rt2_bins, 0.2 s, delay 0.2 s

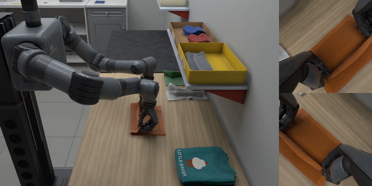R 498 -115 38, -61 1 -80, 79 9 -60, 0, tips 17 44 121, 25 59 125, 6 58 124, -13 53 121. L 501 74 36, -61 1 -79, -78 12 61, 0, tips 16 -52 118, 24 -56 124, 6 -58 124, -13 -53 121. Base. Camera 477 -1061 782, 1 86 -51, 100 -1 0

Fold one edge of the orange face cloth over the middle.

0 130 128 128 129 114 128 208 127 124 128 128 130 128 128 129 128 128 129 128 129 128 127 128 115 128 208 128 131 129 129 126 128 128 127 128 128 126 128 128 128 128
